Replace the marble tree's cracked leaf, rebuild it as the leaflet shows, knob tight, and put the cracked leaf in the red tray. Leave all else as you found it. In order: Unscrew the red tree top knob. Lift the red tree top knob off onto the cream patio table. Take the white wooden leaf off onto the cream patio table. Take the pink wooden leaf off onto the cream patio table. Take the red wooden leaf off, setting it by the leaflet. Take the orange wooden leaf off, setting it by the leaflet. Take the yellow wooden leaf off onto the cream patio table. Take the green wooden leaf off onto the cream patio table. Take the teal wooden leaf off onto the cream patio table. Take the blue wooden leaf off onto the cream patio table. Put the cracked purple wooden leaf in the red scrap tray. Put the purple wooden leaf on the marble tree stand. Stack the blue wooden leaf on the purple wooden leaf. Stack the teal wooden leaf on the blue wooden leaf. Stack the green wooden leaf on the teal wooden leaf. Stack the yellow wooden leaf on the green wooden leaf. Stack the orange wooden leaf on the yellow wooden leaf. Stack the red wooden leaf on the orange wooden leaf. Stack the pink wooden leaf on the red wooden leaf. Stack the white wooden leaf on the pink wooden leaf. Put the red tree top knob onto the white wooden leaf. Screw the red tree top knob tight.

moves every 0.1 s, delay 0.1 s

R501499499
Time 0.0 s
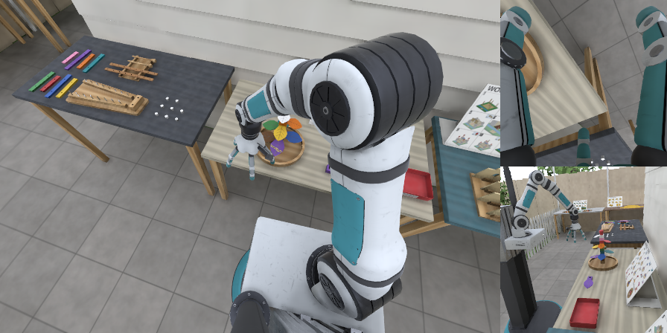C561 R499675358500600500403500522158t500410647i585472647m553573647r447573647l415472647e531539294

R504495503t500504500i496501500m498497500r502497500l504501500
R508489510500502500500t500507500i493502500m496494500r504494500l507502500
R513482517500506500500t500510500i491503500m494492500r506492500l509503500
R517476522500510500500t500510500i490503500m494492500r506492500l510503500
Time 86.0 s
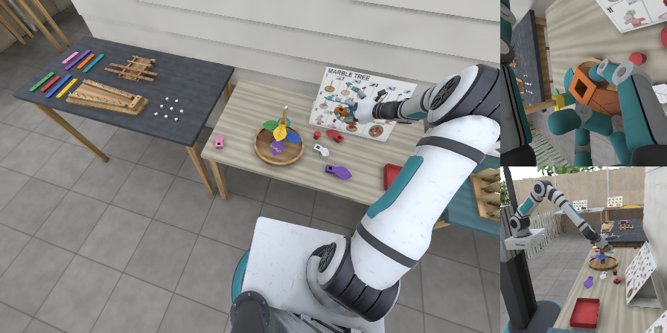C561 R601669412452561563483564425085t500394638i523492648m488483593r484518648l403468640e590560311

R546527500500518500500
R545528500500518499500
R544528500500517499500
R544529500500517499500
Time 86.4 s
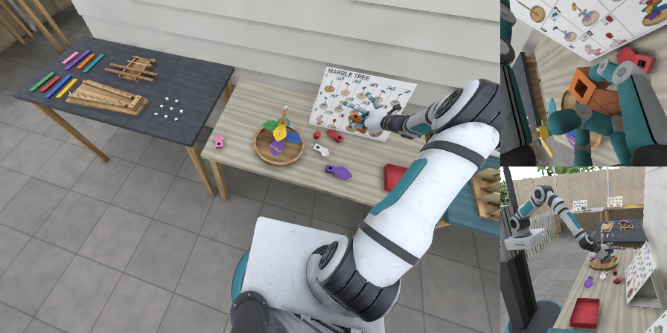C561 R621681413470562573464563431085t500394638i523492648m488483593r484518648l403468640e597568312

R544530500500517499500
R543531500500518500500
R541532501501518500500
R540534501501517499500
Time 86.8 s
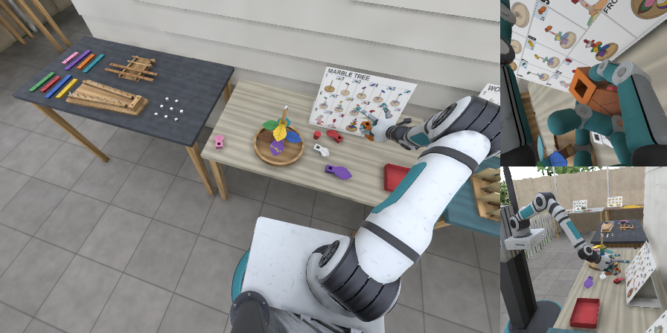C561 R641694413489562578448563442085t500394638i523492648m488483593r484518647l403468640e604579314

R539535500500515499500
R535536501500511499500
R530536501500508499500
R519534500
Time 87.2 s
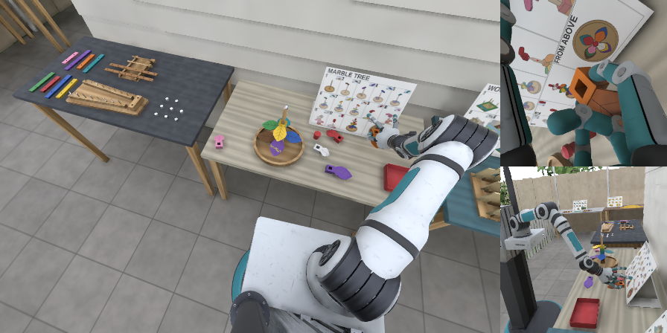C561 R659710414505562578437563454085t500394638i523492648m488483593r484518647l403468640e610594315

R508529500501502499500
R501522501
R499515501
R499507500
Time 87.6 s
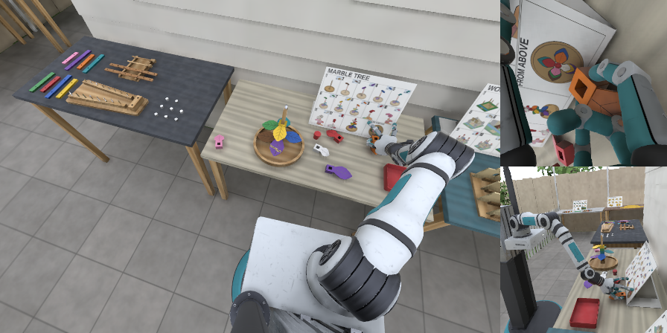C561 R664723414509562578436564457085t500394638i523492648m488483593r484518647l403468640e612608316

hold
hold
hold
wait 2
R498498500
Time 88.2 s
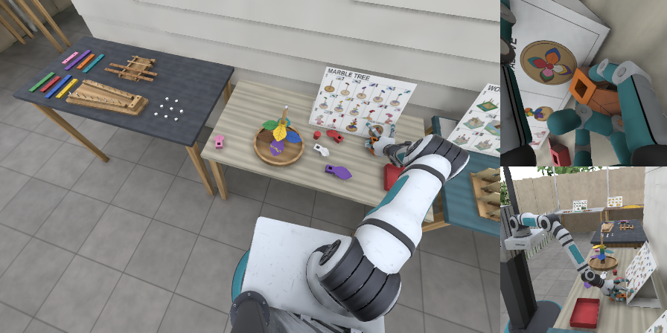C561 R664726414509561578436564457085t500394638i523492648m488483593r484518647l403468640e612610316

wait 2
R499499499
hold
Ri508497499r495507499
hold
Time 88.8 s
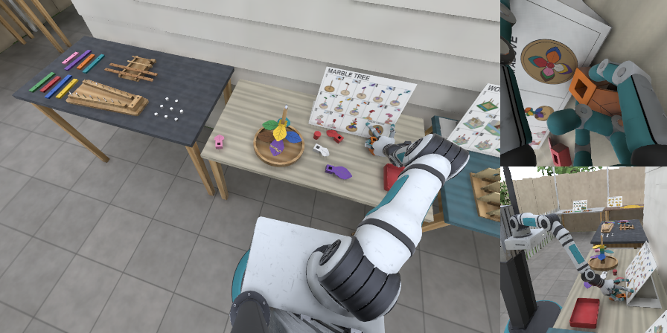C561 R664725414509561578436564457085t500394638i523492648m488483593r484518647l403468640e612610316

hold
Ri510497500r494509500
Ri506498500r497506500
Ri504499500
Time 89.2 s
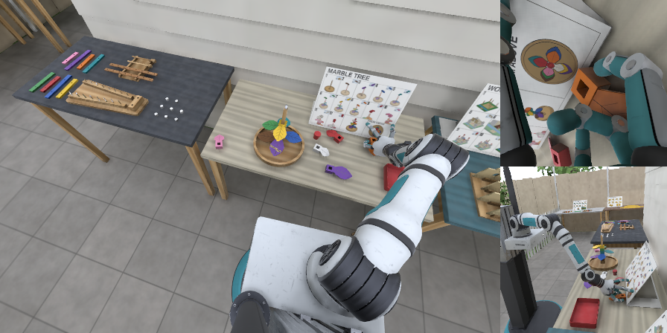C561 R664725414509561578436564457092t500394638i533489647m488483593r479527646l403468640e612610316

Ri501500500r500501500
Rr501500500
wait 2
R499489499
R498477499
R492466497499500501500
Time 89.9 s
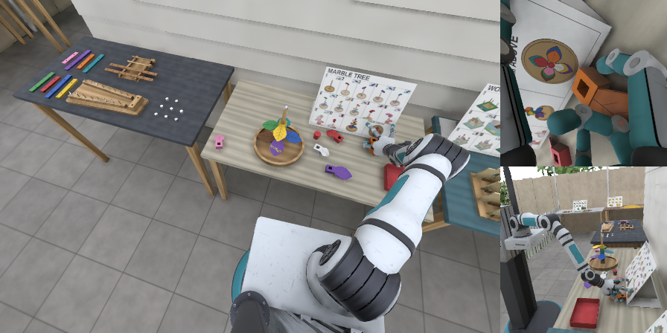C561 R664724414509561578436564457093t500394638i535488647m488483593r478529646l403468640e612608316

R484462493497500502500
R473460489494501504500
R463463486492502506500
R456466485490503506500
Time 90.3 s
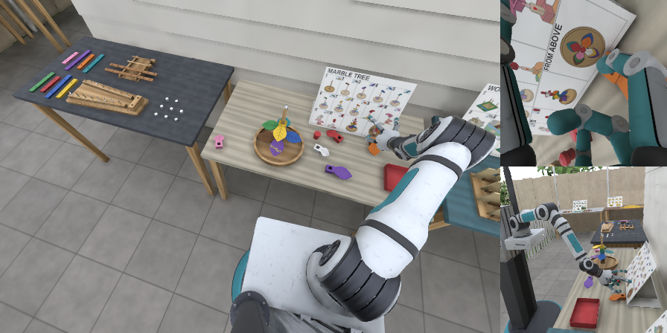C561 R657709412508565576434560455093t500394638i535488647m488483593r479529646l403468640e608590315

R454469484488505505500
R453471483488506504500
R452473483489506503500
R451474483490506501500
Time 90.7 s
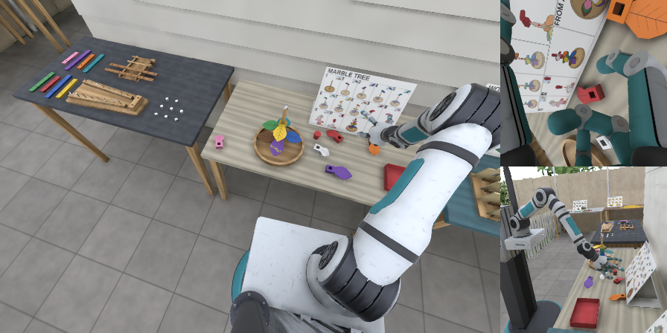C561 R639696405508576564427548452093t500394638i535488647m488483593r479529646l403468640e596568313

R450475483491506500500
R449477483493505499500
R450478484494505498500
R449479483496504497500
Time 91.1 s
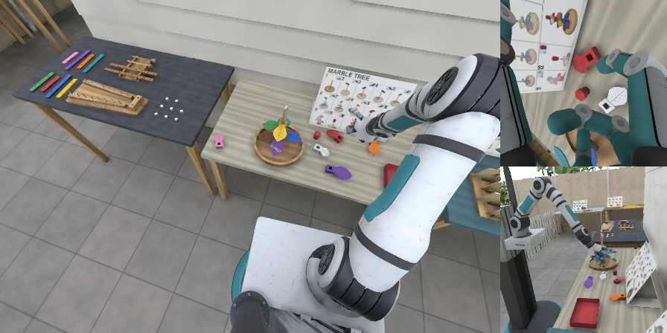C561 R618685398513583554423542453093t500394638i535488647m488483593r479529646l403468640e581552308

R450481484497503496500
R453484485499503496500
R458486486500502496500
R458486486502501496500
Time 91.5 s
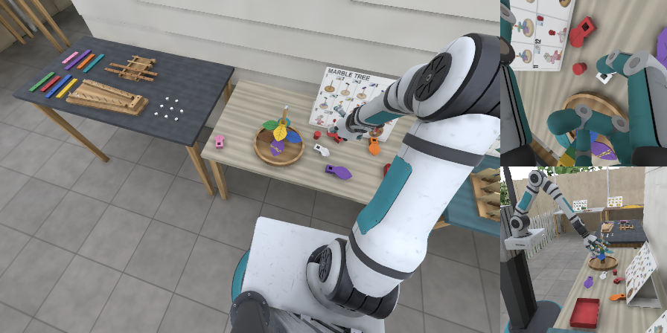C561 R598676392521585549422545456093t500394638i535488647m488483593r479529646l403468640e567542301

R454485486503500495500
R450484487505499495500
R448485488506499496500
R448486489507498497500
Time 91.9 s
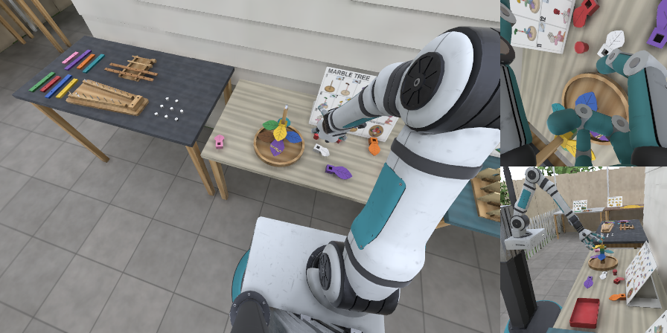C561 R578670386527580553426553458093t500394638i535488647m488483593r479529646l403468640e555536294

R448487490509497498500
R447490493510496499500
R446493496510495500500
R448499503510495501500
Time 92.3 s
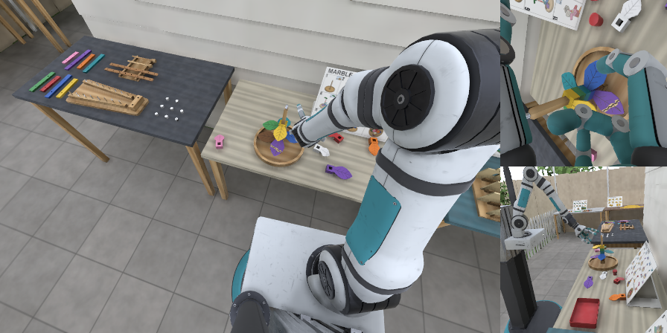C561 R555664383528572564430561463093t500394638i535488647m488483593r479529646l403468640e546534288

R452507513509495502500
R463515522507497503500
R479522527505500502500
R493522526503501501500
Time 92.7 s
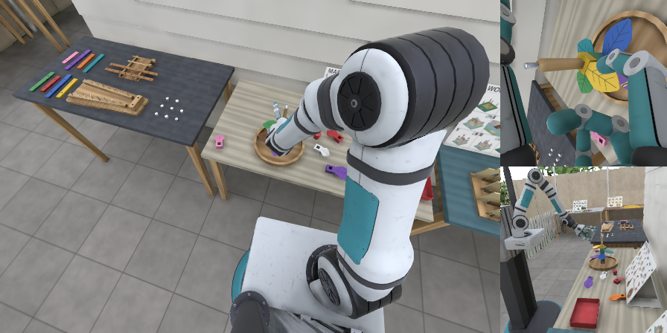C561 R534667388523563574430564467093t500394638i535488647m488483593r479529646l403468640e537538295

R501517520501501501500
R505510511
R503504504501501500500
hold
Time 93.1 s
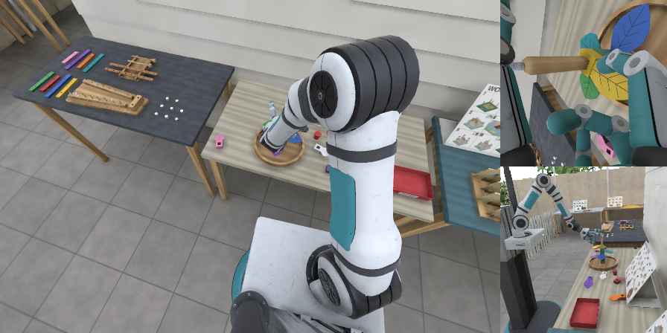C561 R533675397523562575429564469093t500394638i535488647m488483593r479529646l403468640e534546305

R500499499500500500500
R501499498
hold
R502501502
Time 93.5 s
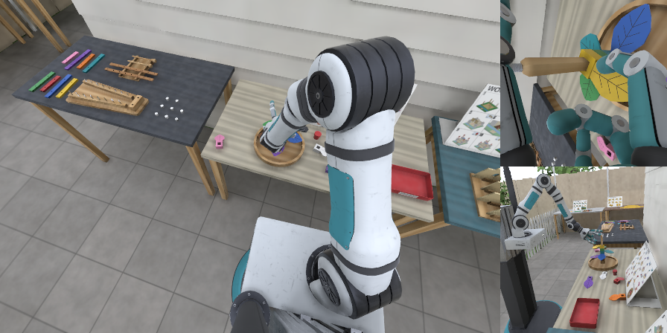C561 R533675398524562575429564470093t500394638i535488647m488483593r479529646l403468640e534546305

R504505508
R505509513
R506512515
R506513515
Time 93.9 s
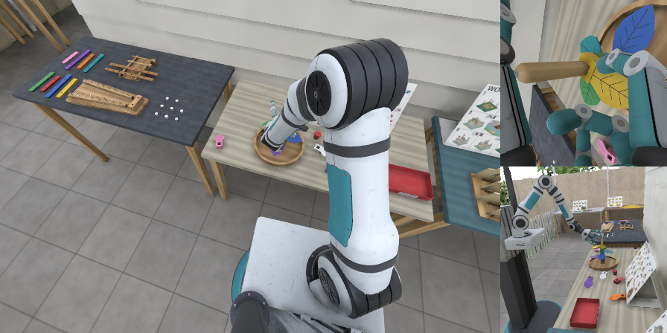C561 R534677401524562575429564470093t500394638i535488647m488483593r479529646l403468640e534548309

R506512514
R505511512
R504510509
R503507506
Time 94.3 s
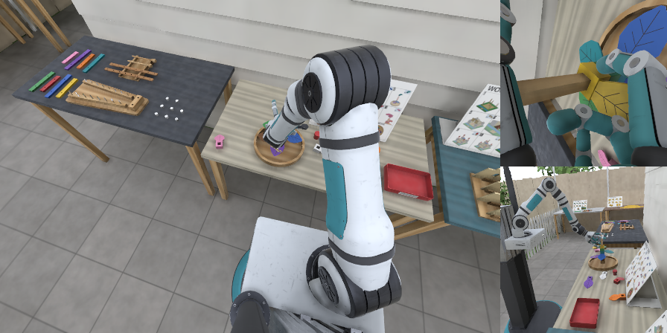C561 R536683408524562575429564470093t500394638i535488647m488483593r479529646l403468640e534554315

hold
R501500499
hold
hold
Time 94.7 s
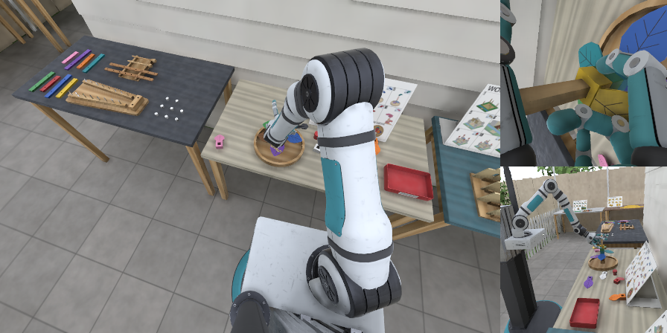C561 R537685409524562575429564470093t500394638i535488647m488483593r479529646l403468640e534556317

hold
hold
R502499499
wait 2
R501499498
hold
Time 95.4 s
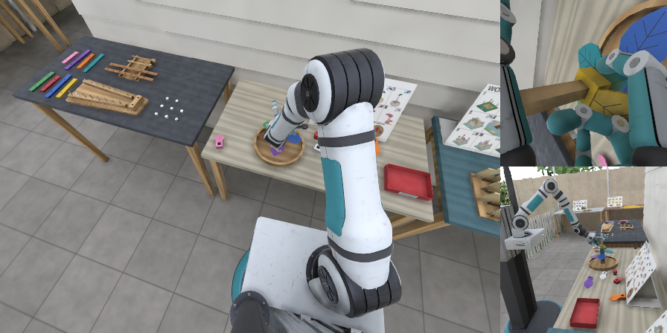C561 R537685409524562575429564470093t500394638i535488647m488483593r479529646l403468640e535556317

Rt500508505i492503500r505493500
Rt500499500i492503501r505494501
Rt500498499i492503501r505493501
Ri491503500r505493500
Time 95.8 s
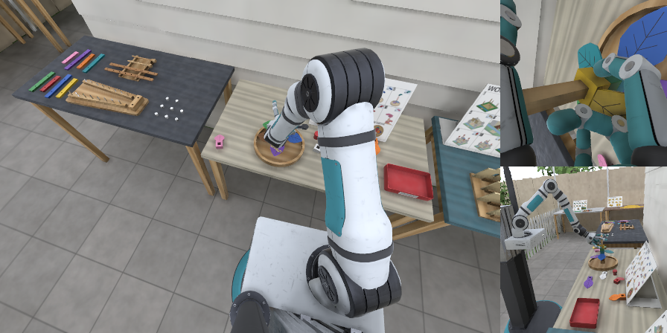C561 R537685409524562575429564470087t500396640i529491647m488483593r482525647l403468640e535556317

Rt500499499i493502499
Rr503496499
Ri494502498r504495498
Ri492503497r506493497
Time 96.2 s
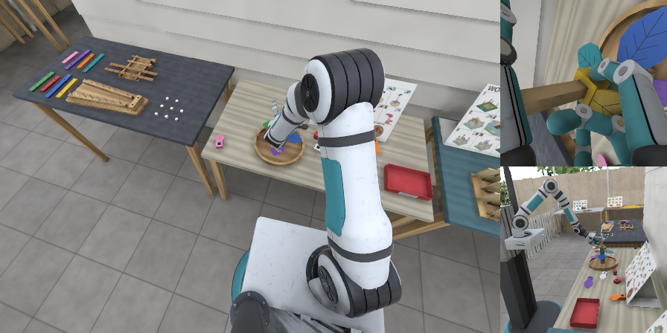C561 R537685409524562575429564470086t500394638i524492648m488483593r485521648l403468640e535556317

Ri489505496r508491496
Ri487506495r510490495
Ri486508493r511489494
Ri485509492r512489492
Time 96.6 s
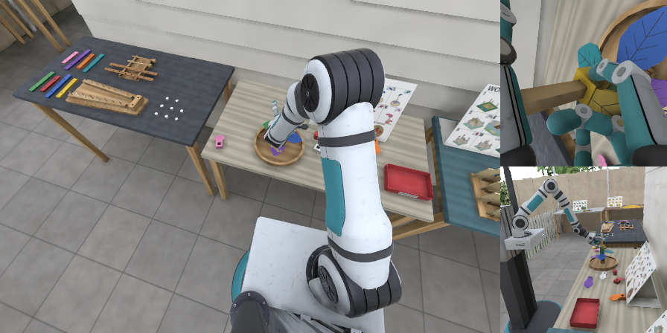C561 R537685409524562575429564470085t500394638i523491648m488483593r485519648l403468640e535556317

hold
R501498499
R501490499
R501479499
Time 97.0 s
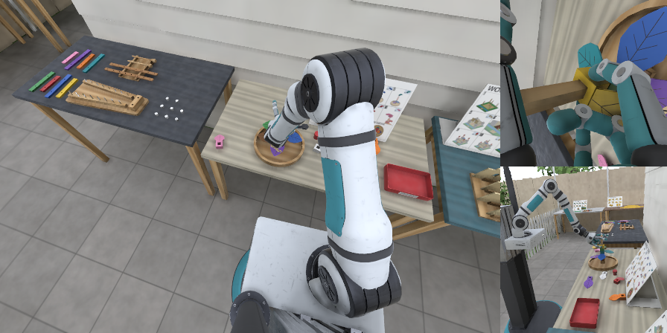C561 R537685409524562575429564470085t500394638i523492648m488483593r485519647l403468640e535556317

R500468499
R500459499
R501454499
R501451499
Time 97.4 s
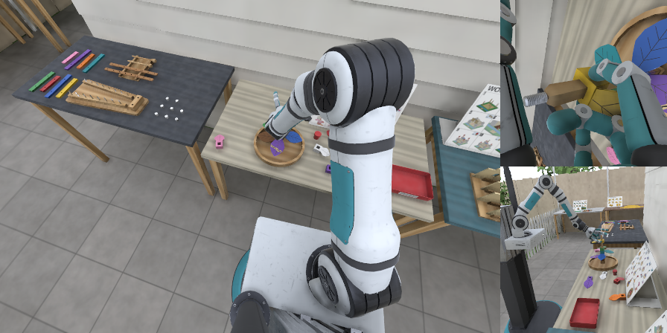C561 R537670409524561575429564470085t500394638i523492648m488483593r485519647l403468640e537548309

R501450499
R502451498
R508458487499498499500
R516468474497495498500
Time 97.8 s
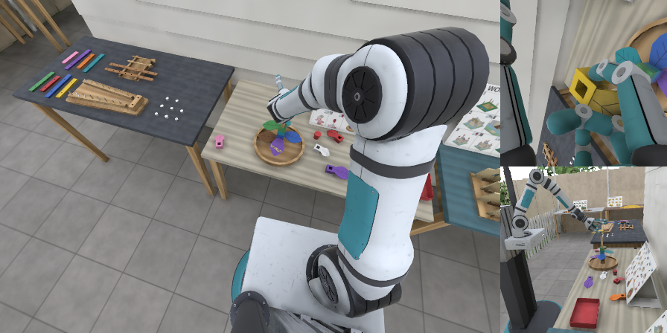C561 R537650409523562575429564470085t500393638i523492648m488483593r485519647l403468640e540538295

R521484468493492497500
R522500468490488497500
R522511472488486497500
R522517475488486497500
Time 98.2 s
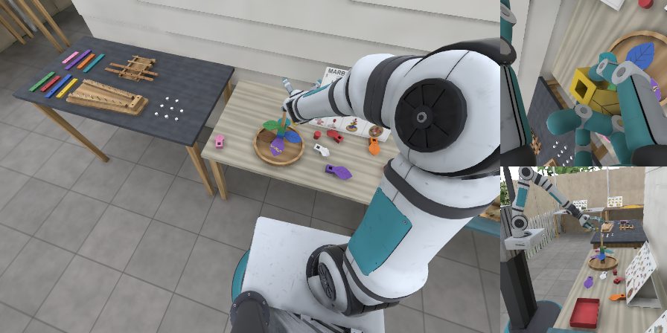C561 R546646396515569571438562453085t500393638i523492648m488483593r485519647l403468640e547531281

R520521478489485497500
R520525480489485498500
R520528482490484500500
R519532483490484502500
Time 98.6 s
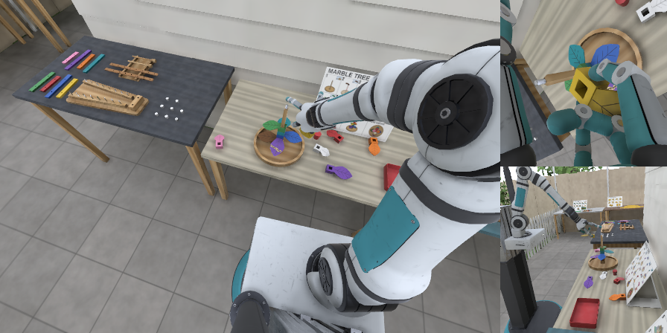C561 R554655387503579561453555431085t500393638i523492648m488483593r485519647l403468640e551530279

R518535485492483503500
R518536487494483504500
R517537490497483505500
R516538491499483506500
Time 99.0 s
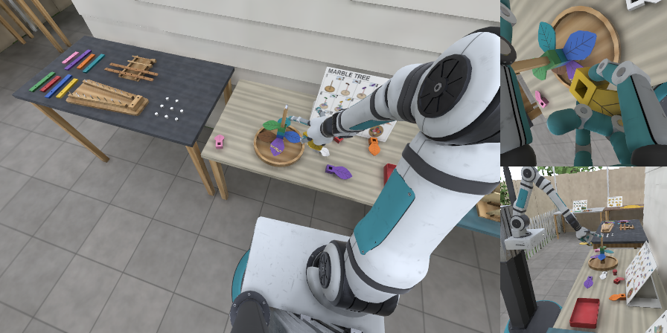C561 R561671381485585550471544415085t500393638i523492648m488483593r485519647l403468640e558534289

R515539492501483507500
R514539494503483508500
R512540495506484509500
R511540496508486509500
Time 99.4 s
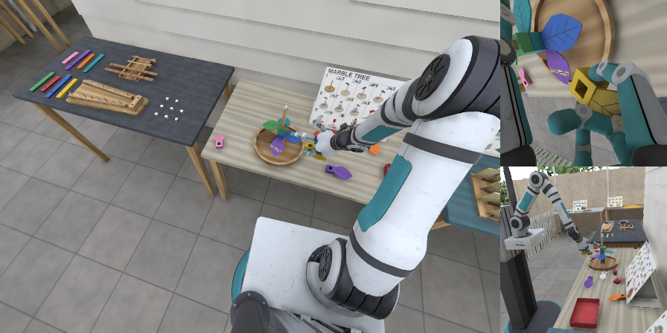C561 R566688378463581545488544411085t500393638i523492648m488483593r485519647l403468640e570545304

R509539496511487508500
R508539497513489507500
R507542498512491506500
R506544499511493505500
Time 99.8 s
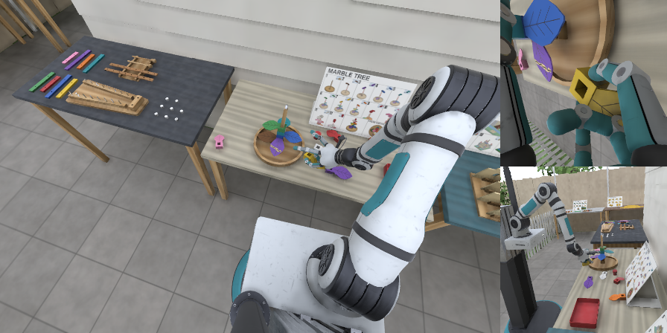C561 R569706377446568549498557418085t500393638i523492648m488483593r485519647l403468640e585564316

R503540499507496504500
R501533499
R500524499
R500517499500500500500
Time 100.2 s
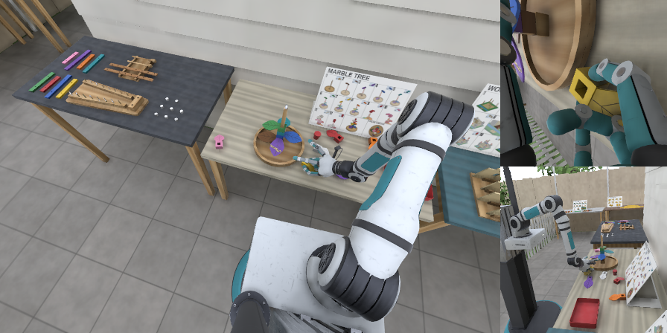C561 R569722377440562551500564423085t500393638i523492648m488483593r485519647l403468640e594583323

R500508499
R500502499
hold
hold
hold
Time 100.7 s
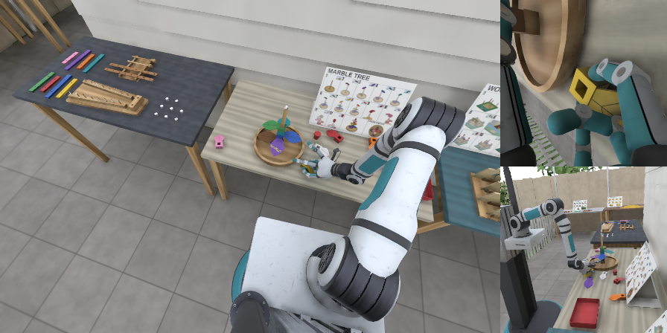C561 R570725377440562551500564423085t500393638i523492648m488483593r485519647l403468640e595588325

hold
Ri508497500r495507500
Ri508498499r495506499
Rr495506499
Ri509497500r494508500
Rr497506500
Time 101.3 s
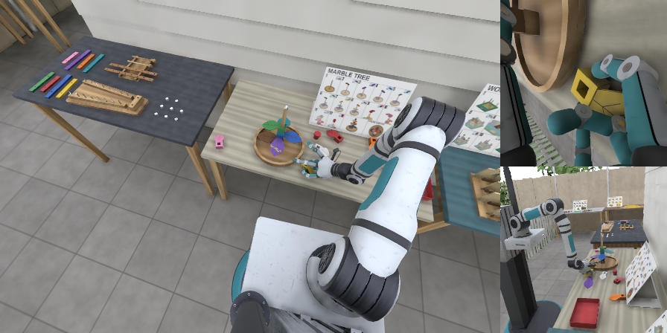C561 R570725377440562551500564423089t500393638i529490647m488483593r481524646l403468640e595588325

Ri504499500
hold
hold
hold
R500489499
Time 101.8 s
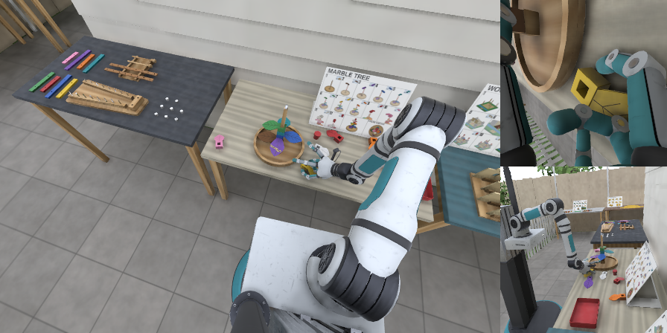C561 R570725377440562551500564423093t500393638i535488647m488483593r478530647l403468640e595588325

R500478500
R498467504500498500500
R495461509500496500500
R490457517501492501500
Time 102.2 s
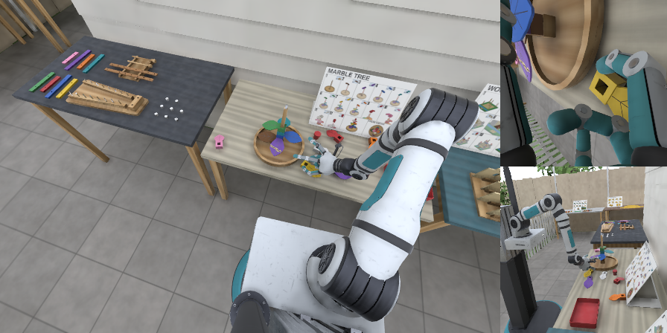C561 R569715379439562550501564423093t500393638i535489647m488483593r478530647l403468640e593581323

R487455524501489502500
R484456529501487502500
R483458531501486502500
R480461532501486502500
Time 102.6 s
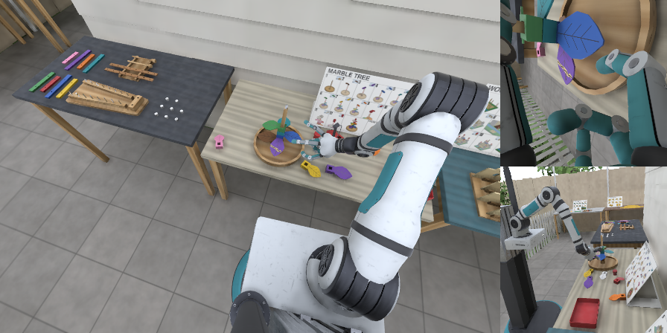C561 R563696389431560540513565425093t500393638i535489647m488483593r478530647l403468640e586570321

R479464532501487502500
R479470529501489502500
R480477525501491501500
R482488518501495501500
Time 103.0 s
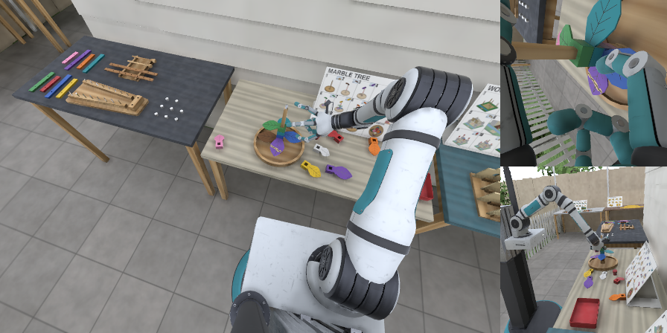C561 R553683402423558527525566429093t500393638i535489647m488483593r478530647l403468640e579568323

R485496512501498501500
R492500505
hold
hold
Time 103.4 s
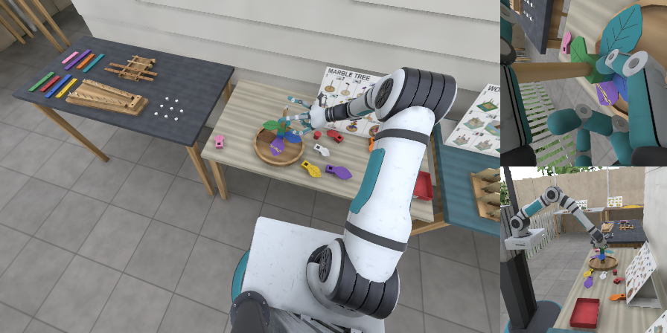C561 R548681407422558525527566430093t500393638i535489647m488483593r478530647l403468640e576570325

R501499499500500500500
hold
hold
R494504500
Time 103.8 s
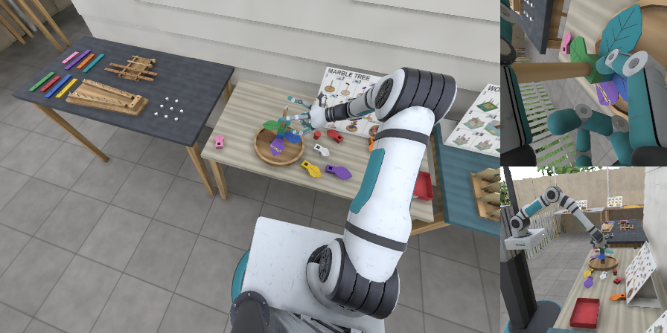C561 R548681407422558525527566430093t500393638i535489647m488483593r478530647l403468640e575570325

R488508502
R484511504
R483513505
R484513504
